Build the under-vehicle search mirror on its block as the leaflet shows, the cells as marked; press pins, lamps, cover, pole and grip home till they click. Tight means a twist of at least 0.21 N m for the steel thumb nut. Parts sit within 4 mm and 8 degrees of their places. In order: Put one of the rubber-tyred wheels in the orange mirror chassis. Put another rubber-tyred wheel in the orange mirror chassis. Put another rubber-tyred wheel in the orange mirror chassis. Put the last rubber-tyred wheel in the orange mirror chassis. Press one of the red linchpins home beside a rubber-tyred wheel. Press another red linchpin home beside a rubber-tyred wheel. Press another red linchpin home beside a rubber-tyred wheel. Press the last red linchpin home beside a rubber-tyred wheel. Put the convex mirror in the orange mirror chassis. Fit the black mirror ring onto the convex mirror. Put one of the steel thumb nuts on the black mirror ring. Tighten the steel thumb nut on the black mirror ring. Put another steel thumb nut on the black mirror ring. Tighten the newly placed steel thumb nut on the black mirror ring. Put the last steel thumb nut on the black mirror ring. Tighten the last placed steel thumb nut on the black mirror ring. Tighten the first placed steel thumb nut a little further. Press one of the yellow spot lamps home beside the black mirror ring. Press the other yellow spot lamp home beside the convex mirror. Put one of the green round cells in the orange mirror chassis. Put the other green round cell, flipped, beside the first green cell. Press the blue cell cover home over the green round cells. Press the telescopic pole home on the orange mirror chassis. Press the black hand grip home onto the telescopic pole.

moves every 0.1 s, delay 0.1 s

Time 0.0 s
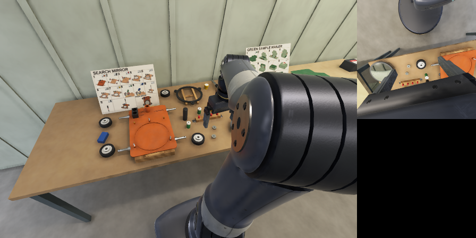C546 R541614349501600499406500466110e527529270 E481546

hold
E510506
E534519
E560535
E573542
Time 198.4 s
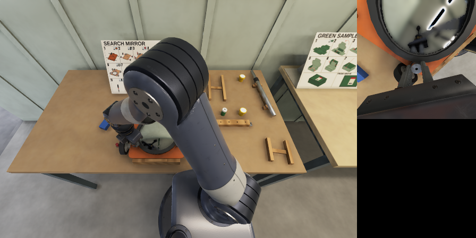C557 R450663317500600500577500436025e497540288 E500557

R500503500500556499500
R500503501500556499500
R500503501500555500500
R500503501500556500500
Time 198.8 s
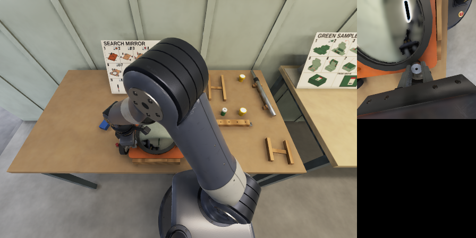C557 R450663317500600500504500400025e497540287 E500557

R500503501500556500500
R500503501500556500500
R500503501500556500500
R500503501500556499500
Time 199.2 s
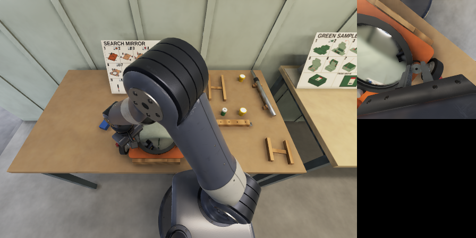C557 R450663317500600500429500429025e497540287 E500557

R501503501500556499500
R501503501501556500500
R501503501501555500500
R501503501500556499500
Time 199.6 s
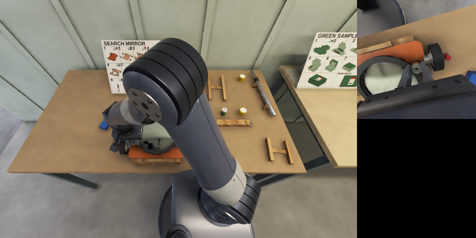C557 R450663317501600500400501504025e496540287 E500557

R501503501500556499500
R501503501500556499500
R501503501500556499500
R501503501500555499500
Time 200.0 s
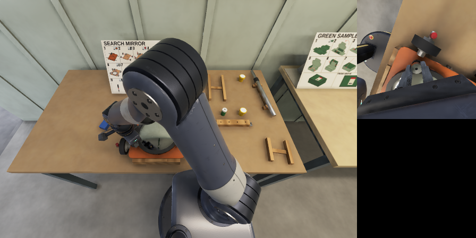C557 R450663317501600500436501577025e496540287 E500557

R502503501500555499500
R502503501500556499500
R502503501500553499500
R502503501500533499500
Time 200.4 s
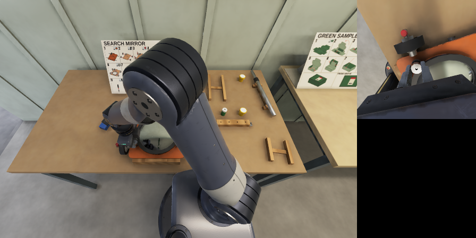C557 R450663317500600500513500599025e496540288 E500557

hold
R502503500500502499500
hold
hold
R501500500500500500500
